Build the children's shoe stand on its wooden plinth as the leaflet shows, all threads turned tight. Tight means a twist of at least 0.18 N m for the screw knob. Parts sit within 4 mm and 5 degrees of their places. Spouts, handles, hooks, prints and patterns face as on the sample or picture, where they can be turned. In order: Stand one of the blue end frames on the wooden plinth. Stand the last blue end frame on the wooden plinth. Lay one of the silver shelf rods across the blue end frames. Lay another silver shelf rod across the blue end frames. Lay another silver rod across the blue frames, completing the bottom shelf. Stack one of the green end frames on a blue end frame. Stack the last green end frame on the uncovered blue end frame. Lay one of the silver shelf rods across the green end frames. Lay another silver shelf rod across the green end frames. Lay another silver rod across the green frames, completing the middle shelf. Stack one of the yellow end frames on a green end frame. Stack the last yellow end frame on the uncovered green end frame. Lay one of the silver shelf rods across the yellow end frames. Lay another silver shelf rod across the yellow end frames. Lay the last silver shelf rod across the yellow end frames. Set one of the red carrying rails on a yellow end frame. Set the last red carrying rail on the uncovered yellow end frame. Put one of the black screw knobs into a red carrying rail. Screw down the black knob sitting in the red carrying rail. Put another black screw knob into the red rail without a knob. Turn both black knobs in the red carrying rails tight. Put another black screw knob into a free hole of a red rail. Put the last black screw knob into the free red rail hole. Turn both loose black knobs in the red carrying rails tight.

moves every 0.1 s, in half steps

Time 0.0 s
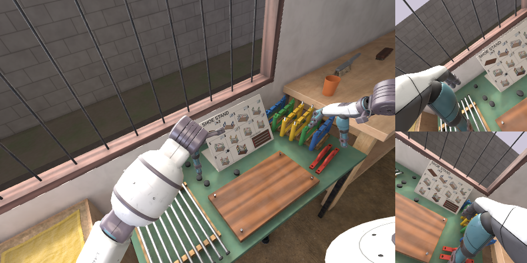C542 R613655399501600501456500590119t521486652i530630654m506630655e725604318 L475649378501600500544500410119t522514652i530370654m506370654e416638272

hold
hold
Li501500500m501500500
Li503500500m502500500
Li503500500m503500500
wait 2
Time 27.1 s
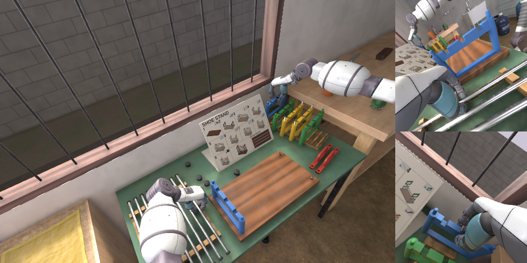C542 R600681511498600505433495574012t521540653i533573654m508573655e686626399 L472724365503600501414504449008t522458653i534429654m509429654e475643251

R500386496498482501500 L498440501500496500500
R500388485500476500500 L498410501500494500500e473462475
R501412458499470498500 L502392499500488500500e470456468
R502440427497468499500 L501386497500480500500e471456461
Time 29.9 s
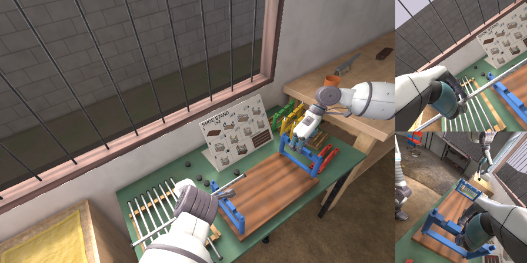C542 R597686410498600499414498450012t521540653i533573654m508573655e720633383 L474669337499600503550503414008t522458653i534429654m509429654e464602199

L500542500501498502500e502514505
L500520500
hold
hold
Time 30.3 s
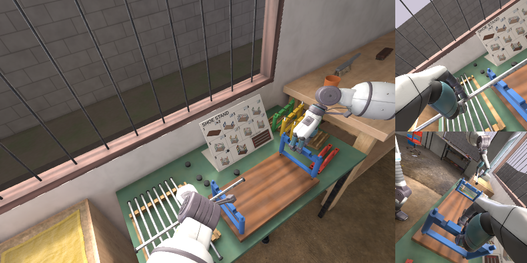C542 R597686410498600499414498450012t521540653i533573654m508573655e720633383 L474675337498600504551504414008t522458653i534429654m509429654e464604200

hold
R500506500501500502500
R500510500
R503512501
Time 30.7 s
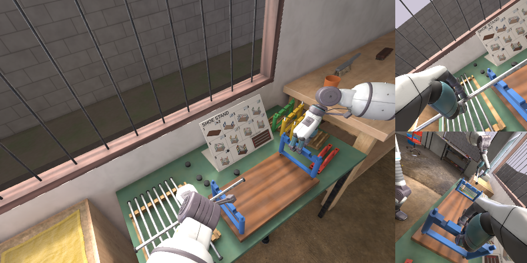C542 R597687410497600500414497450012t521540653i533573654m508573655e720633382 L474675337498600503551504414008t522458653i534429654m509429654e464604200

R502512499503498501500
R500512500
R500512500
R500512500
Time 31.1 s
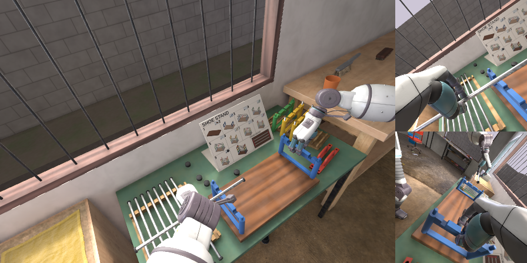C542 R597689410496600501414497449012t521540653i533573654m508573655e720634382 L474675337498600503551504414008t522458653i534429654m509429654e464604200

R499512498
R500510500
hold
hold
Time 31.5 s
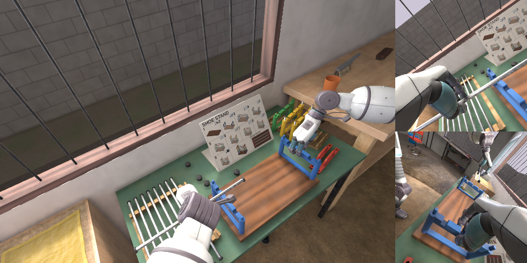C542 R597691410496600501414497449012t522540653i533573654m508573655e720635381 L474675337498600503551504414008t522458653i534429654m509429654e464604200

hold
R500506500t500512497i499495499
R500510500
R500514500
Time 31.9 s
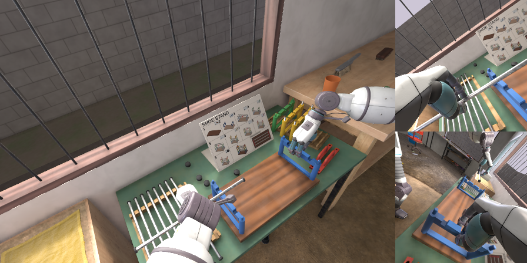C542 R597692410497600501414497449012t521541653i533573655m508573655e720635381 L474675337498600503551504414008t522458653i534429654m509429654e464604200

R501514502
R501514502
R500514500
hold
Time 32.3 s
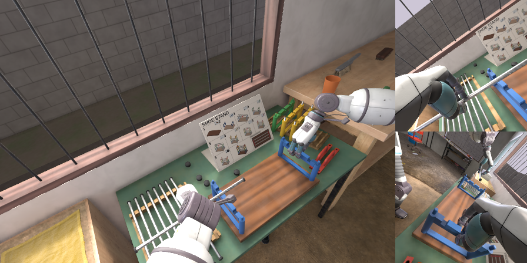C542 R597694410496600501414497449012t521541653i533573655m508573655e720636381 L474675337498600504551504414008t522458653i534429654m509429654e464604200

hold
hold
R501508502
Rt500508498i500496499m500496498 L503498503
R501506502t500503499i500499499m500499499 L516498515
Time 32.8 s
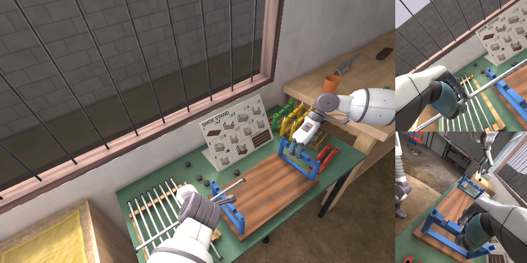C542 R597694410496600501414497449012t521541653i533573655m508573654e720636381 L474675337498600503551504414008t522458653i534429654m509429654e464604200

R500502500t500499500i500501500m500501500 L534500531
L557502553
R501502502t500499500i500501500m500501500 L574502565
R501502502i500501500m500501500 L584502574
